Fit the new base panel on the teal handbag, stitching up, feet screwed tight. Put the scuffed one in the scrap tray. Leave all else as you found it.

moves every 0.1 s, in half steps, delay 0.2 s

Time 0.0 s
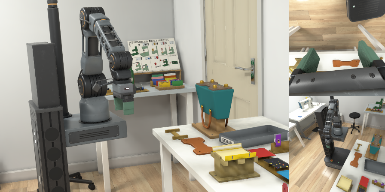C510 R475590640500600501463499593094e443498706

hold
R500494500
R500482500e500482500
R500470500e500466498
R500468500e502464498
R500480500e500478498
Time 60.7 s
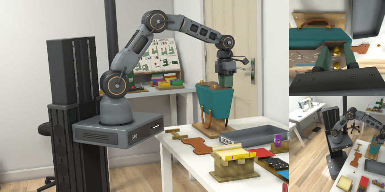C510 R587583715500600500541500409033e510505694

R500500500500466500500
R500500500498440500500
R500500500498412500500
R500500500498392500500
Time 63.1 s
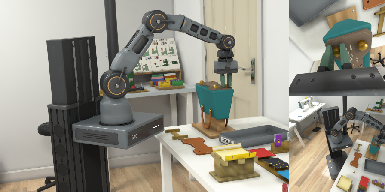C510 R588583715499600501405500470017e510505694

R500498500498380498500
R500498500498384498500
R500498500498402498500
R500498500498424500500
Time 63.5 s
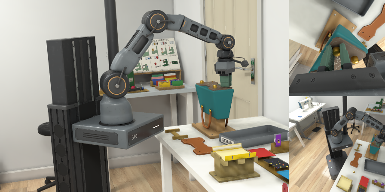C510 R588583715500600500464500407017e510505694

R500498500498456500500
hold
hold
hold
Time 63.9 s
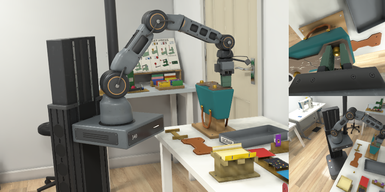C510 R588583715500600500510500400017e510505694

R500498500498502500510
R500498500500506500507
R500498500500508500500
R500498500498512500500
R500498500500534500500
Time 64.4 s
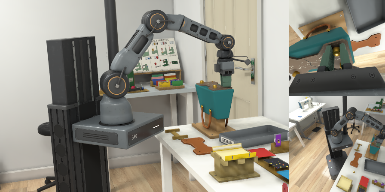C510 R588583715500600501507500400017e509505694

R500498500500560500500
R500498500500588500500
R500500500500610500500
R500502500502618500500
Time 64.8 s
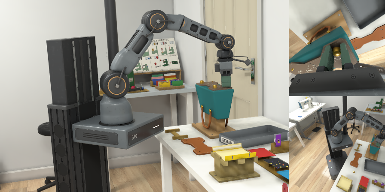C510 R588583715500600500482500402024e510505694

R500502500502618500500
R498500498500620500500
R500500498500620500500
R500500500502620498500
